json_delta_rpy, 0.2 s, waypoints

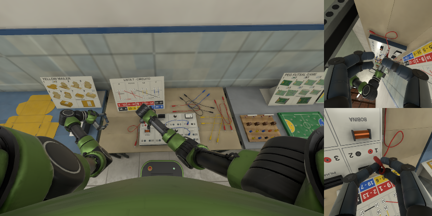R 456 130 112, 11 39 -91, -8 92 38, 0, tips 0 -5 142, 12 14 147, -12 0 142. L 404 378 183, -20 -73 -65, 96 -1 -28, 15, tips 0 17 130, 12 -15 131, -12 -16 131. Base. Head 0 62. Camera 96 1 1004, 47 0 -88, 0 -100 0

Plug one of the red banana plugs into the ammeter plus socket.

{"right": {"position": {"x": 0.1, "y": -0.5, "z": -1.7}, "rotation": {"roll": -0.1, "pitch": -0.2, "yaw": 0.0}, "thumb": {"thumb_x": 0.0, "thumb_y": 8.0, "thumb_z": -3.0}, "index": {"index_x": 0.0, "index_y": -14.0, "index_z": -5.0}, "middle": {"middle_x": 0.0, "middle_y": 1.0, "middle_z": 1.0}}, "left": {"position": {"x": -0.1, "y": 0.2, "z": -0.1}, "thumb": {"thumb_x": 0.0, "thumb_y": -0.1, "thumb_z": 0.1}, "index": {"index_x": 0.0, "index_y": 0.1, "index_z": 0.1}, "middle": {"middle_x": 0.0, "middle_y": -0.7, "middle_z": 0.3}}}
